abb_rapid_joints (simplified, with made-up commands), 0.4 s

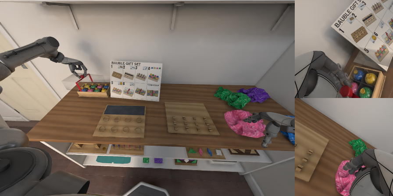R joints 52 108 -59 125 -106 45 -134, 478 -399 959, 0 0 -100, 100 0 0, 104, tips 9 -10 133, 25 112 135, 6 113 135, -11 113 131. L joints 60 88 -55 68 117 -63 -35, 646 645 1009, 0 -2 -100, -90 43 -1, 17, tips 16 -33 134, 26 -66 135, 7 -67 135, -11 -47 60. Torso joints 667. Base. Head 14 42. Camera 136 22 1373, 72 18 -67, 24 -97 0
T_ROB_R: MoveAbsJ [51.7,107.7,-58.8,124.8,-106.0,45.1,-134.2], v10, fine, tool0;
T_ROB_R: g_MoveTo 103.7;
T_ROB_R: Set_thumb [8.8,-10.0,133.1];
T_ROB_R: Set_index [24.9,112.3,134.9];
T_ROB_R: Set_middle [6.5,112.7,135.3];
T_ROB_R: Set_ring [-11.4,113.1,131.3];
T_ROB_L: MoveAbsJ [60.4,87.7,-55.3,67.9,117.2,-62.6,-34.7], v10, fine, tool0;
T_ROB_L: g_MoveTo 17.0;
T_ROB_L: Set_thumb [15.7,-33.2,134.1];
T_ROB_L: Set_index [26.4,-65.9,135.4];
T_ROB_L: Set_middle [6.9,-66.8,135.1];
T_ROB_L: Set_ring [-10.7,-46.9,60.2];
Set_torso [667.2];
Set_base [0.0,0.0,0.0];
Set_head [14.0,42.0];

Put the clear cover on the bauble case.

T_ROB_R: MoveAbsJ [51.7,108.1,-58.7,125.0,-105.6,45.0,-134.3], v10, fine, tool0;
T_ROB_R: Set_thumb [8.8,-9.9,133.1];
T_ROB_R: Set_index [24.9,112.2,134.9];
T_ROB_R: Set_ring [-11.4,113.0,131.4];
T_ROB_L: MoveAbsJ [65.7,76.6,-58.3,53.8,109.0,-60.7,-30.1], v200, fine, tool0;
T_ROB_L: g_MoveTo 2.0;
T_ROB_L: Set_thumb [14.7,-54.2,127.1];
T_ROB_L: Set_index [24.2,-55.1,131.5];
T_ROB_L: Set_middle [6.4,-56.7,131.0];
T_ROB_L: Set_ring [-10.7,-46.2,60.5];
Set_torso [666.2];
Set_base [0.0,-0.1,0.0];
